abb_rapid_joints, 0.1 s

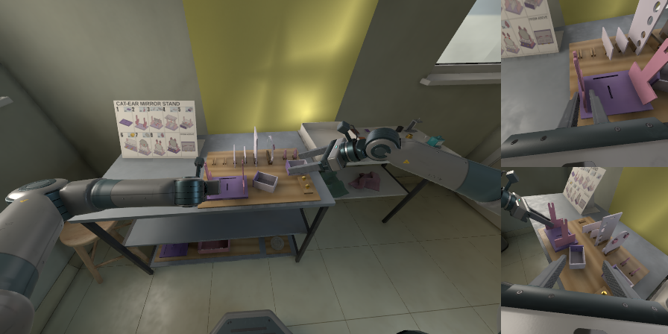R joints 64 66 -64 122 -97 46 0, 606 -208 177, 47 63 -62, 80 -60 0, 90. L joints 70 38 -89 130 25 -93 -89, 613 143 63, 71 2 -71, 2 -100 0, 24. Torso joints 618. Base. Head -3 42. Camera 138 -6 590, 74 -4 -67, -5 -100 0
T_ROB_R: MoveAbsJ [64.3,66.0,-63.7,122.3,-97.2,45.8,0.0], vmax, fine, tool0;
T_ROB_R: g_MoveTo 89.7;
T_ROB_L: MoveAbsJ [70.0,38.1,-89.4,130.0,25.1,-92.8,-88.7], vmax, fine, tool0;
T_ROB_L: g_MoveTo 24.2;
Set_torso [617.9];
Set_base [0.0,0.0,0.0];
Set_head [-3.1,42.0];

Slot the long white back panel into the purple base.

T_ROB_R: MoveAbsJ [66.1,55.9,-64.2,124.7,-118.2,55.4,26.5], vmax, fine, tool0;
T_ROB_R: g_MoveTo 49.7;
T_ROB_L: MoveAbsJ [73.9,38.7,-86.3,135.6,31.2,-97.9,-88.4], vmax, fine, tool0;
T_ROB_L: g_MoveTo 40.2;
Set_head [-2.9,42.0];
